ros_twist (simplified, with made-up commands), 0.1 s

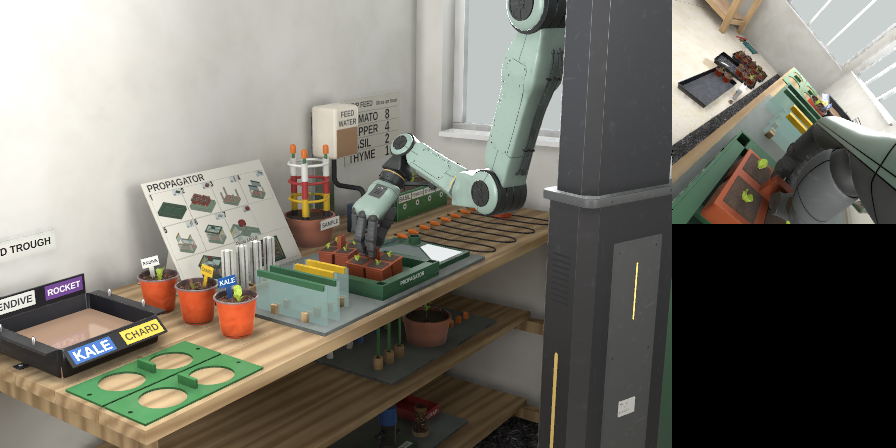R 508 116 105, 15 9 -99, -35 94 3, 6, tips 19 40 148, 30 66 150, 8 66 150, -14 52 67. Camera -1167 1241 684, 83 -51 -25, -52 -85 -1

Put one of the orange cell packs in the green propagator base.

twist: {linear: {x: -0.004, y: 0.001, z: -0.027}, angular: {x: 0.00, y: 0.00, z: 0.00}}
gripper: {position: 0.000}
thumb: {thumb_x: -0.007, thumb_y: -0.067, thumb_z: 0.022}
index: {index_x: 0.006, index_y: 0.036, index_z: 0.017}
middle: {middle_x: 0.005, middle_y: 0.039, middle_z: 0.024}
ring: {ring_x: 0.000, ring_y: 0.000, ring_z: 0.000}
